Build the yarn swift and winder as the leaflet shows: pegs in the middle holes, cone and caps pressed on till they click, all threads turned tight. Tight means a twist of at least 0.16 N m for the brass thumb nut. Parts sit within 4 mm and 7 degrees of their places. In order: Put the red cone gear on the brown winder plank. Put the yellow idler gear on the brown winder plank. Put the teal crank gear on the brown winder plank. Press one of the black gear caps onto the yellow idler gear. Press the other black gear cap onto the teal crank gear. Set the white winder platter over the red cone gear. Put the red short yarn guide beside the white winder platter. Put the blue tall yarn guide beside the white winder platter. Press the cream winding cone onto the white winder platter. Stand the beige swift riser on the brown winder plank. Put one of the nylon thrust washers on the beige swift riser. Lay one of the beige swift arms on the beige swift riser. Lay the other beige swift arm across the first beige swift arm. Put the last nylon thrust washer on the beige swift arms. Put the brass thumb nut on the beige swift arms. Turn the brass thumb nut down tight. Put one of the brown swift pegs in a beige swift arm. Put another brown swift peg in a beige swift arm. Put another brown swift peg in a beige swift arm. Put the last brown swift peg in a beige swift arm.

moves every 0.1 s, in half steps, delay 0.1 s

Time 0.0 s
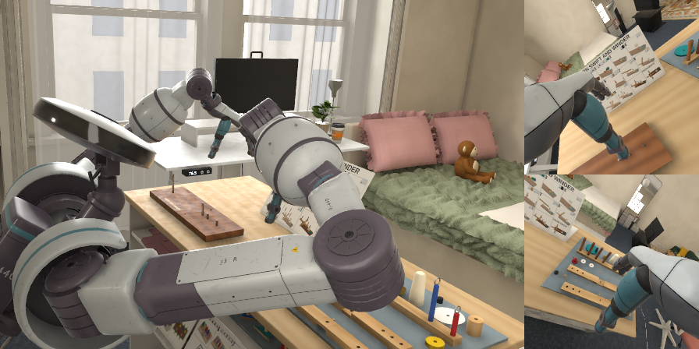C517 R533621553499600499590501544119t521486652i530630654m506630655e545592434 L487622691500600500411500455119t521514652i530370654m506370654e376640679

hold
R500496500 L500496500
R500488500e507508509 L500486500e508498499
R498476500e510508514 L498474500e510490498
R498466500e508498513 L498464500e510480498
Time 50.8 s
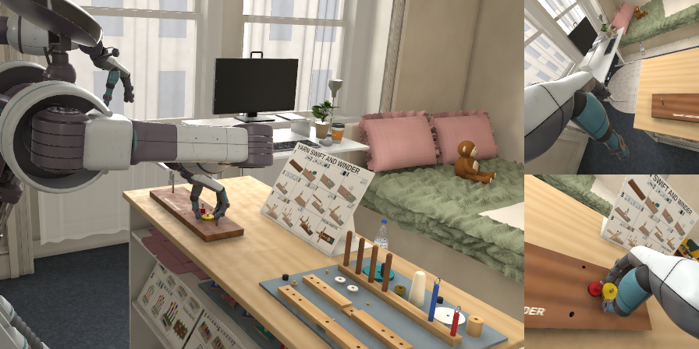C517 R468683701499600500596501527042t520524653i534587655m509588655e503594602 L378597755500600500463500407119t521514652i530370654m506370654e257541695

hold
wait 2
R500496500t501499500i500505500m500503500
R500490500t501500500i500504500
R505476497t501497500i500506500m500505500
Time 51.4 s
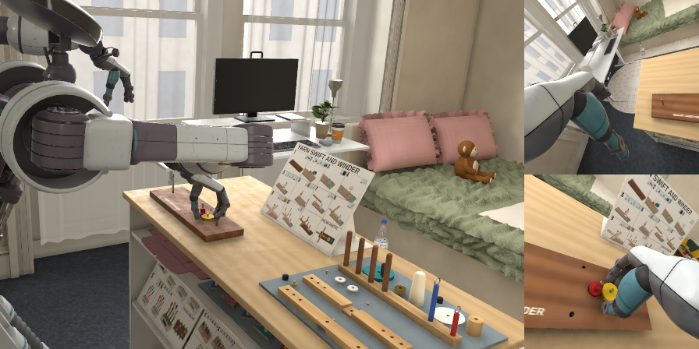C517 R468683701499600500596501527048t521521653i534589655m509590655e503594602 L378597755500600500463500407119t521514652i530370654m506370654e257541695

R513464492t500494500i500507500m500507500
R536458479500504500500t500491500i500510500m500510500
R556460464500508500500t500489500i500511500m500511500e529470454
R578464454500512500500t500489500i500511500m499511500e536468441
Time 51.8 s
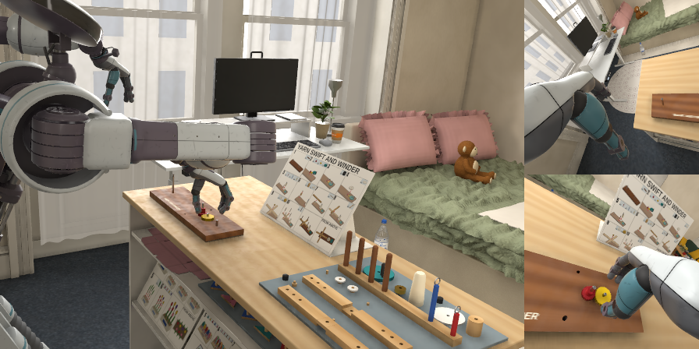C517 R471676699500600500596500526062t521516653i534598655m510599655e505590599 L377597755500600500463500407119t521514652i530370654m506370654e257541695

R591468447500514500500t500489500i500511500m499511500e537472431
R596474442500514502500t500489500i499511500m500511500e536478425
R598470442500514500500e532476424
R596470442500514500500t500497500e530478424
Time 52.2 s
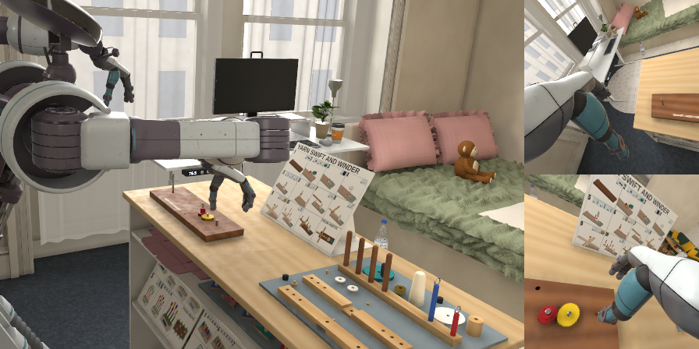C517 R489669689499600501599501517090t521502653i534613655m509613655e513585584 L378597755500600500463500407119t521514652i530370654m506370654e257541695

R596472442498514500500e526480427
R596472442498516500500e521480430
R598468442500516500500e519478428
R596472442500514500500e517482432
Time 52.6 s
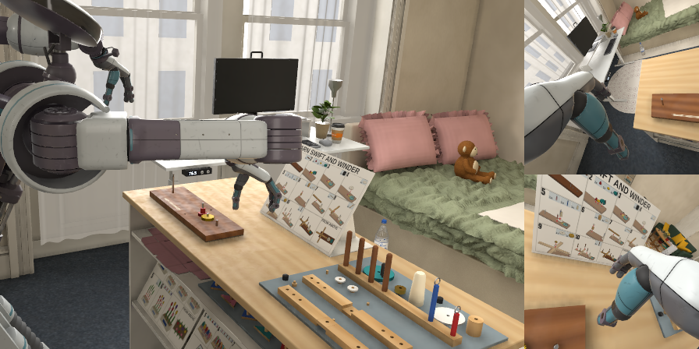C517 R510663677499600500600501507097t521499653i533616655m509616655e519580569 L378597755500600500463500407119t521514652i530370654m506370654e257541695

R596472442500514500500e512484433
R598468444500514500500e510482437
R598470442500514500500e507484440
R596476440498514500500e507488444
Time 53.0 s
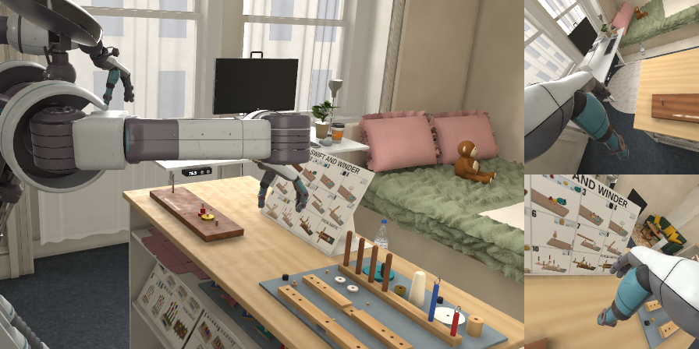C517 R530656665499600501600501496097t521499653i533616655m509617655e522576554 L378597755500600500463500407119t521514652i530370654m506370654e257541695

R598468442500516498500e504484448
R596474442500516498500e503492454
R596478442500514498500e501490454
R596492442500514500500e500496460
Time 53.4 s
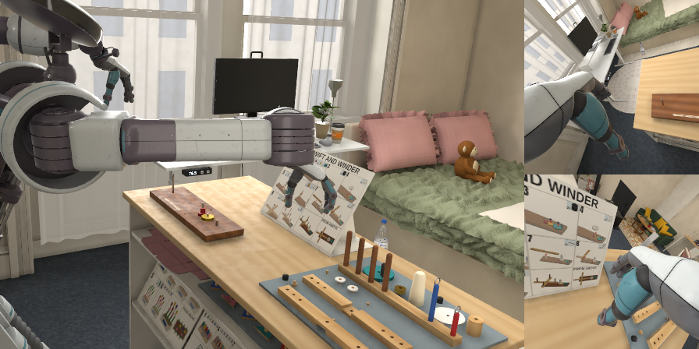C517 R551651653499600501599501485097t521499653i533616655m509617655e523574543 L378597755500600500463500407119t521514652i530370654m506370654e257541695

R598504442500514500500e501504468
R598516442498514500500e500512474
R598522440498514498500e501516480
R598522442500516498500e499514480
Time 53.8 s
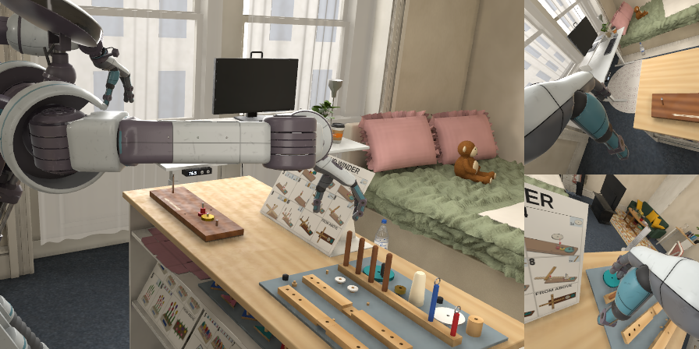C517 R572651641499600500597501475097t521499653i533616655m509617655e523574536 L378597755500600500463500407119t521514652i530370654m506370654e257541695

R594530444500516498500e500518488
R589538449500514498500e499520494
R578554454500512498500e500528500
R560564463500508498500e501534506
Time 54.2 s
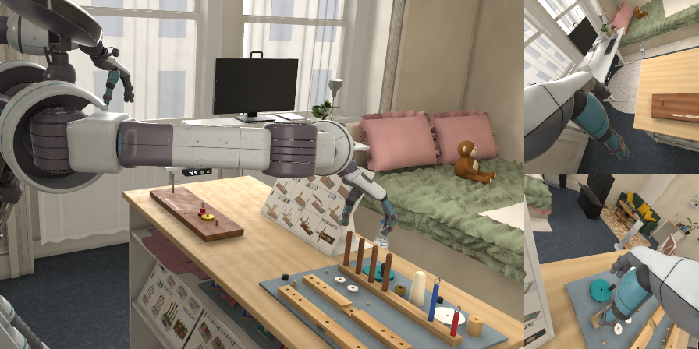C517 R592657629499600500594501465097t521499653i533616655m509617655e523578534 L378597755500600500463500407119t521514652i530370654m506370654e257541695

R545562473500506498500e499532506
R525548486
R511532496
R502516500
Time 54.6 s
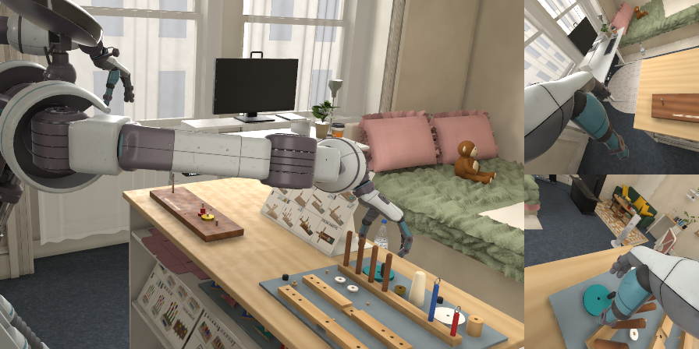C517 R602669623498600500592502460097t521499653i533616655m509617655e523584535 L378597755500600500463500407119t521514652i530370654m506370654e257541695

hold
hold
hold
hold
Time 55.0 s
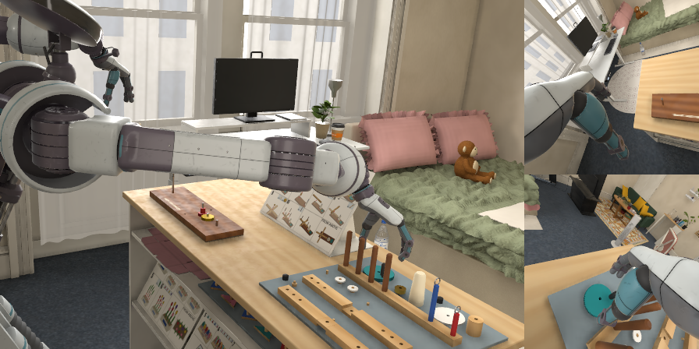C517 R602671623499600500592501460097t521499653i533616655m509617655e523586535 L378597755500600500463500407119t521514652i530370654m506370654e257541695

R500504502
R498510502
R498524500500502498500
R498540500
R498554500
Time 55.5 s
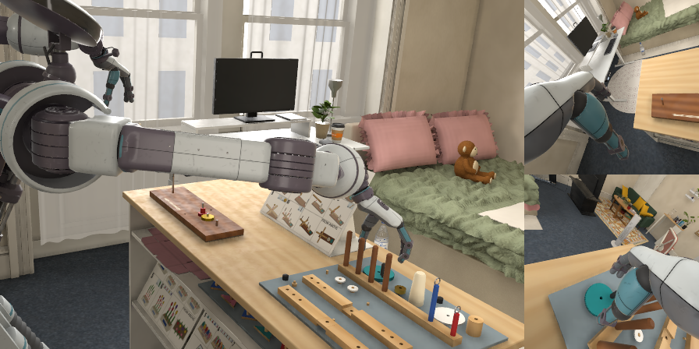C517 R602674623500600500592500460097t521499653i533616655m509617655e523587536 L378597755500600500463500407119t521514652i530370654m506370654e257541695

R500558500e500524514
R500552500
R500540500
R500520500
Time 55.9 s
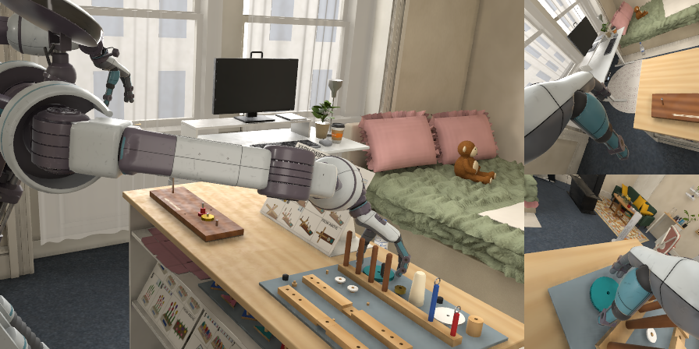C517 R602685623500600500591500460097t521499653i533616655m509617655e523592538 L378597755500600500463500407119t521514652i530370654m506370654e257541695

R500508500
R498504500
hold
hold
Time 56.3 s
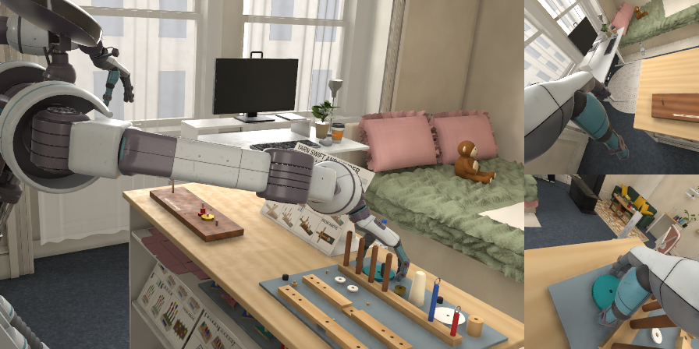C517 R602688623500600500591500460097t521499653i533616655m509617655e523594539 L377597755500600500463500407119t521514652i530370654m506370654e257541695

hold
Rt500503500i500499500m500497500
Rt500504500i500497500m500495500
Rt500504500
Rt500504500i501497500
Rt500504500i501497500m499495500
Rt500504500i500497500
Rt500504500i500497500m500495500
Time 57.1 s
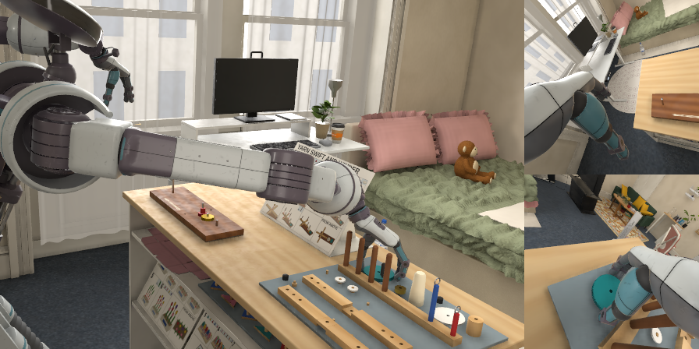C517 R602688623501600500591500460089t521504653i534612655m509614654e523594538 L378597755500600500463500407119t521514652i530370654m506370654e257541695

Rt500504500i500497500m500495500
Rt500504500i500497500m500495500
Rt500499500i500501500m500495500
Rm500495500
Rt500502500m500499500
Rt500506500i500498500m500498500
Rt500508500i500497500
Rm500497500
Rm500496500
Ri499497500
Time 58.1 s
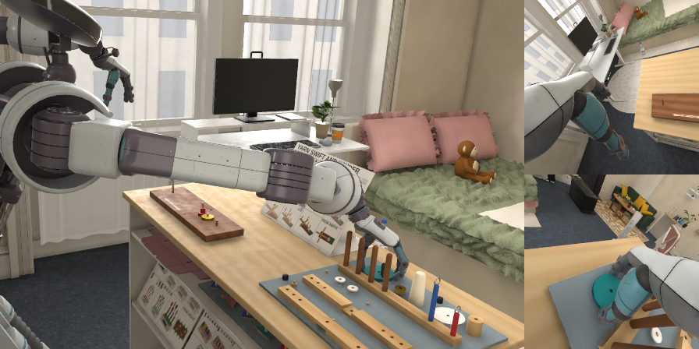C517 R602688623500600500591500460083t521507653i533609655m509611654e523594538 L378597755500600500463500407119t521514652i530370654m506370654e257541695

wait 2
R500502500
R500500500
R500490500
R500476500
R495452503
R491432505500498500500
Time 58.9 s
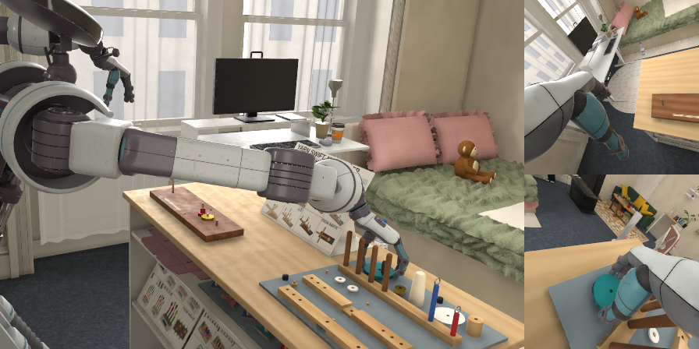C517 R602685623500600500592500460082t521507653i533609655m509610654e523593538 L378597755500600500463500407119t521514652i530370654m506370654e257541695

R482412509e503454482
R472404514500496502500e502446484
R462398520500494502500e501446482
R456400521500492502500e499448482
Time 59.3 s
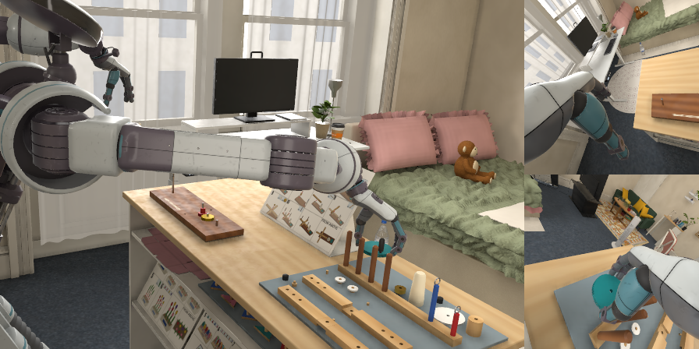C517 R597666625500600501592500462082t521507653i533609655m509610655e523584534 L378597755500600500463500407119t521514652i530370654m506370654e257541695

R441416529498490502500
R427432537498488500500
R412462547500486502500
R405480552500484502500e499484506
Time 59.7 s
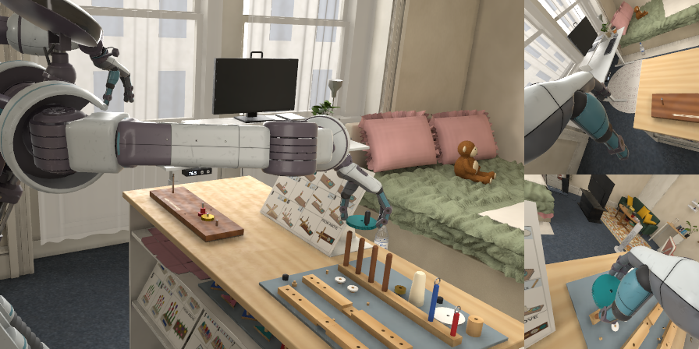C517 R584650631501600501595499469082t521507653i533609655m509610655e523575531 L378597755500600500463500407119t521514652i530370654m506370654e257541695

R400498555500484502500e501490520
R398508555500484502500e501496522
R396518555500484502500e501506531
R399520553500484502500e501506535
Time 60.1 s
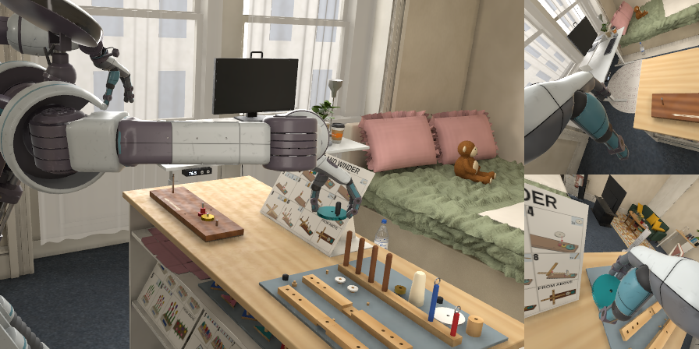C517 R563649643501600501598500480082t521507653i533609655m509610655e523574534 L378597755500600500463500407119t521514652i530370654m506370654e257541695

R399528553500484502500e500510538
R399528553500482502500e499510544
R398526555500482502500e499512548
R399528553500484502500e498514552
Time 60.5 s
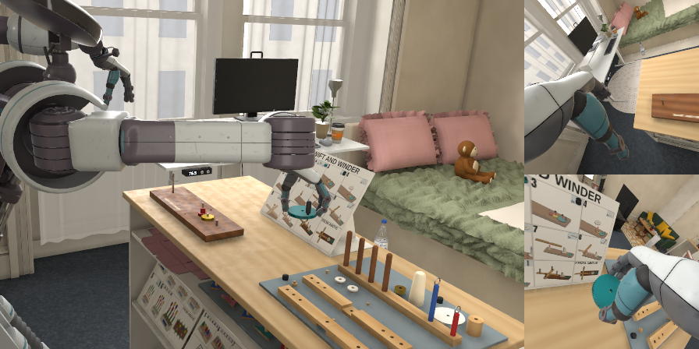C517 R544654652500600501600500491082t521507653i533609655m509610655e523575541 L378597755500600500463500407119t521514652i530370654m506370654e257541695

R401526553500484500500e495514556
R401526553500484500500e492514562
R401528553500484502500e492516562
R401530551500484502500e490518565
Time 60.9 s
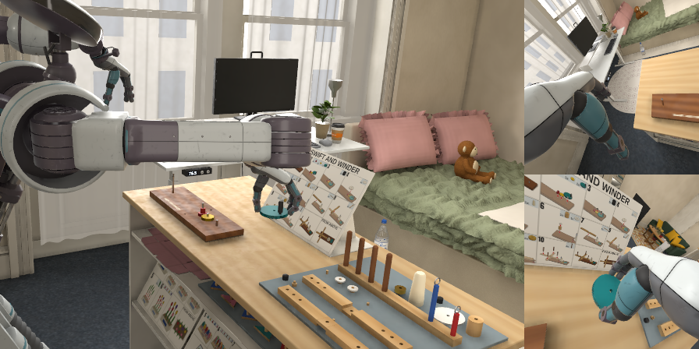C517 R520660665500600501600500504082t521507653i533609655m509610655e522578553 L378597755500600500463500407119t521514652i530370654m506370654e257541695

R399528551500484502500e488520567
R401524553500484500500e483518570
R401528551500484502500e481520572
R405524550500484500500e479518570
